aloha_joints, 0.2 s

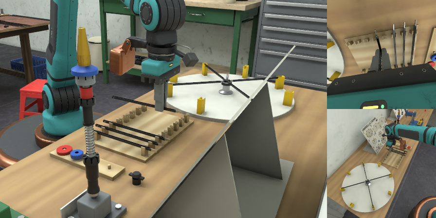R joints 7 14 94 0 72 154, 781 -87 82, 0 0 -100, 33 -94 0, 4. Camera 1350 -613 403, -67 63 -39, 68 73 2
[0.120, 0.245, 1.643, 0.001, 1.254, 2.685, 0.04]

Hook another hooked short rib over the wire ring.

[0.042, 0.228, 1.636, 0.000, 1.280, 2.382, 0.04]
